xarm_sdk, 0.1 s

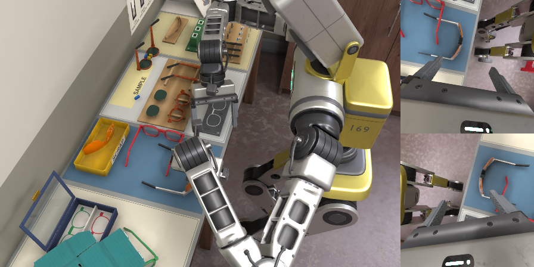R 297 53 138, -16 41 -90, 93 37 1, 100. L 304 226 151, -4 -42 -91, -100 9 0, 109. Base. Camera 202 827 1040, 11 -63 -77, -98 -18 1
right.set_servo_cartesian([297.4, 53.2, 138.1, 179.6, -26.0, 111.7])
right.set_gripper_position(770)
left.set_servo_cartesian([303.7, 226.4, 151.1, -179.8, -24.8, -95.5])
left.set_gripper_position(840)
base.move(0.0, 0.0, 0.0)

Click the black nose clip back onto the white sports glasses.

right.set_servo_cartesian([284.3, 36.0, 154.4, 179.7, -23.0, 111.7])
right.set_gripper_position(847)
left.set_servo_cartesian([295.4, 253.9, 166.2, -179.8, -22.8, -95.5])
left.set_gripper_position(850)
base.move(0.1, 0.0, 0.0)
